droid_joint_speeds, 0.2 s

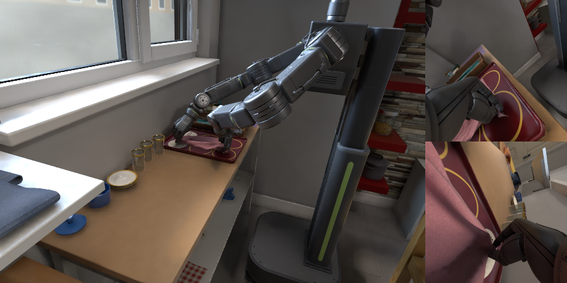R joints 58 -19 -84 21 87 -27 -73, 589 182 25, 44 0 -90, 0 100 0, 0, tips 12 32 104, 14 44 104, 5 37 54, -8 35 49, -18 34 44. L joints 41 61 -79 108 -89 42 121, 362 180 25, 0 0 -100, -1 100 0, 0, tips 5 -42 100, 15 -36 101, 5 -37 55, -9 -35 49, -18 -34 44. Torso joints 773. Base. Camera 114 1102 514, 29 -86 -43, -94 -34 5

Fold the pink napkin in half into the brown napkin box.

[0.00, 0.00, 0.00, 0.00, 0.00, 0.00, 0.00, 0.97, -0.002, -0.045, 0.007, -0.008, 0.048, 0.011, 0.000, -0.002, 0.017, 0.000, 0.000, 0.006, -0.001, -0.002, 0.011, 0.00, 0.00, 0.00, 0.00, 0.00, 0.00, 0.00, 0.96, 0.000, 0.039, 0.009, -0.010, -0.047, 0.009, 0.000, 0.002, 0.013, 0.000, -0.001, 0.014, 0.000, 0.002, 0.012, 0.000, 0.000, 0.000, 0.00]
